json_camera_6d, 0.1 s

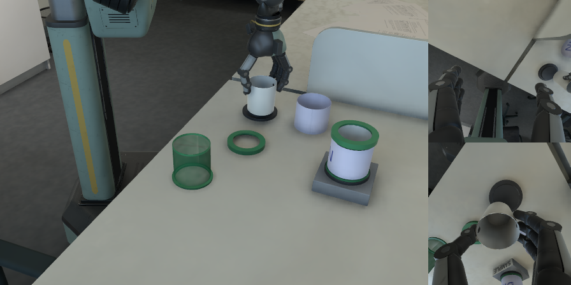R 122 -145 1124, -1 82 57, 89 -25 38, 66, tips 0 -46 145, 23 33 146, 0 38 147, -23 33 147. L 177 -416 1290, 0 82 57, 0 57 -82, 126, tips 0 76 145, 23 -74 147, 0 -74 147, -23 -74 147. Camera 622, 0 -82 -57
{"right": {"position": [0.122, -0.145, 1.124], "rotation": [-0.453, -0.507, 0.734, 0.892, -0.252, 0.377], "gripper": 0.066, "thumb": [0.000, -0.046, 0.145], "index": [0.023, 0.033, 0.146], "middle": [0.000, 0.038, 0.147], "ring": [-0.023, 0.033, 0.147]}, "left": {"position": [0.177, -0.416, 1.290], "rotation": [1.000, 0.002, 0.002, 0.000, 0.568, -0.823], "gripper": 0.126, "thumb": [0.000, 0.076, 0.145], "index": [0.023, -0.074, 0.147], "middle": [0.000, -0.074, 0.147], "ring": [-0.023, -0.074, 0.147]}}

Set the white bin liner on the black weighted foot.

{"right": {"position": [0.122, -0.146, 1.125], "rotation": [-0.453, -0.506, 0.734, 0.892, -0.251, 0.377], "gripper": 0.051, "thumb": [0.000, -0.041, 0.145], "index": [0.023, 0.034, 0.146], "middle": [0.000, 0.032, 0.146], "ring": [-0.023, 0.033, 0.147]}, "left": {"position": [0.177, -0.416, 1.289], "rotation": [1.000, 0.001, 0.001, 0.000, 0.567, -0.824], "gripper": 0.126, "thumb": [0.000, 0.076, 0.145], "index": [0.023, -0.074, 0.147], "middle": [0.000, -0.074, 0.147], "ring": [-0.023, -0.074, 0.147]}}
